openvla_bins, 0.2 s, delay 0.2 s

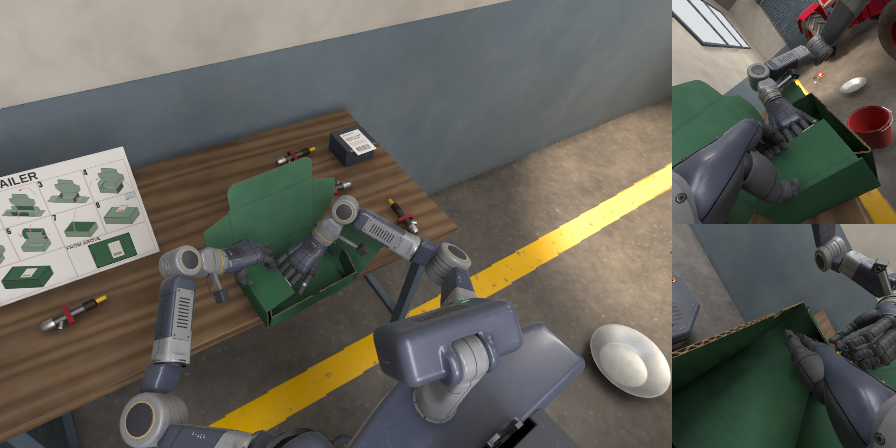R -102 142 1277, -33 54 78, -61 51 -61, 30, tips 56 104 74, 27 144 97, 4 153 102, -18 144 99, -40 123 85. L -191 124 1169, 17 48 86, -78 60 -18, 44, tips 15 -17 124, 21 -77 125, 4 -76 125, -13 -76 122, -28 -79 109. Base. Camera 1085, 9 -65 -75

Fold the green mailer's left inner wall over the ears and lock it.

122 132 129 117 130 124 79 128 128 128 128 128 128 128 128 129 128 127 129 128 128 128 128 128 128 128 128 128 135 128 128 128 128 128 128 128 128 128 128 128 128 128 128 128 128 128 128
